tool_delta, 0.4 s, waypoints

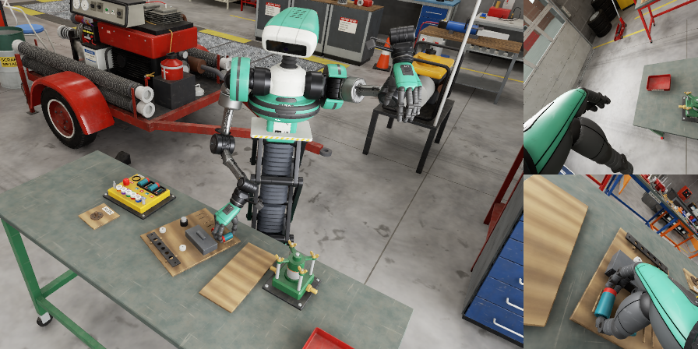R -62 1073 1162, 0 100 1, -76 0 -65, 48, tips 15 15 125, 24 78 126, 6 78 126, -10 40 66, -21 39 60. L 439 460 1098, 0 100 0, -12 0 99, 96, tips 15 12 123, 21 -106 124, 4 -106 125, -13 -107 122, -28 -104 102. Base. Camera 1103, 4 55 83, 100 -7 0

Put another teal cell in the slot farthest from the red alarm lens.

R500499501500500500481t501523496i499489499m500489497r500500496l501501496 L500500500
